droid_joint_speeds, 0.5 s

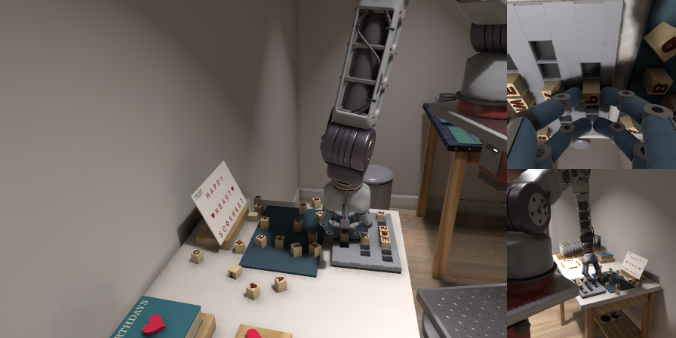R joints -32 58 106 -26 37 71, 601 183 41, -12 -38 -92, 97 -26 -1, 18, tips 19 -16 147, 18 17 147, -18 9 144, -18 -8 143. Torso joints 553. Base. Camera 800 862 491, 0 -92 -40, -100 3 -6

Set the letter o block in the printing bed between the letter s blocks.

[0.03, -0.08, -0.03, 0.06, 0.08, -0.09, 0.79, 0.000, -0.005, 0.000, 0.000, 0.005, 0.000, 0.000, 0.018, 0.004, 0.000, -0.022, 0.005, 0.000, 0.000, 0.000, 0.000]
